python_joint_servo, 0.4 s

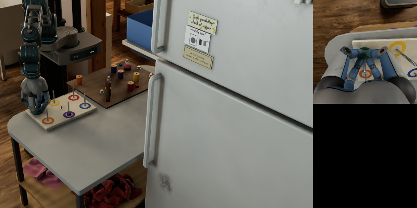R joints 68 -30 41 80 0 59 -80, 490 -438 35, 0 0 -100, 74 67 0, 17, tips 0 -18 158, 17 0 158, 0 18 158, -18 0 158. Torso joints 529. Camera 1808 -1103 988, -57 62 -54, 70 71 7
arm.servo_j([1.182, -0.522, 0.722, 1.395, -0.001, 1.021, -1.394])
arm.gripper.move(0.017)
arm.move_thumb(0.000, -0.018, 0.158)
arm.move_index(0.017, 0.000, 0.158)
arm.move_middle(0.000, 0.018, 0.158)
arm.move_ring(-0.018, 0.000, 0.158)
torso.move(0.529)

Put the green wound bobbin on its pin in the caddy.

arm.servo_j([1.173, -0.511, 0.676, 1.378, -0.001, 1.084, -1.395])
arm.gripper.move(0.032)
arm.move_thumb(0.000, -0.026, 0.157)
arm.move_index(0.025, 0.000, 0.158)
arm.move_middle(0.000, 0.026, 0.158)
arm.move_ring(-0.026, 0.000, 0.157)
